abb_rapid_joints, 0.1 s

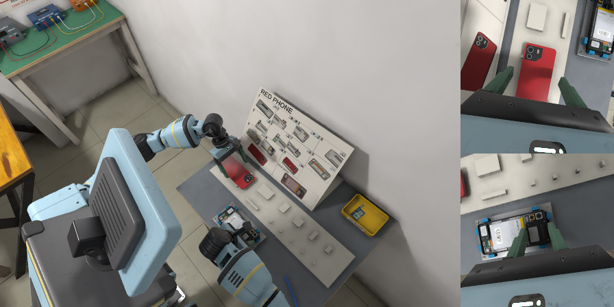R joints 119 39 -86 133 -123 96 92, 472 -132 41, 51 -1 -86, -1 -100 1, 42. L joints 110 26 -62 72 -87 86 -48, 632 103 56, -1 -49 -87, -100 1 0, 92. Torso joints 295. Base. Camera 320 -391 1025, 29 48 -83, 75 -65 -11
T_ROB_R: MoveAbsJ [118.8,38.8,-86.3,133.3,-123.4,95.5,92.2], vmax, fine, tool0;
T_ROB_R: g_MoveTo 42.2;
T_ROB_L: MoveAbsJ [109.7,26.4,-62.5,72.1,-86.8,85.8,-48.1], vmax, fine, tool0;
T_ROB_L: g_MoveTo 91.8;
Set_torso [294.8];
Set_base [0.0,0.0,0.0];

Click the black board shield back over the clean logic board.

T_ROB_R: MoveAbsJ [118.4,38.5,-86.6,133.3,-124.0,95.6,92.7], vmax, fine, tool0;
T_ROB_R: g_MoveTo 39.3;
Set_base [0.0,-0.1,0.0];
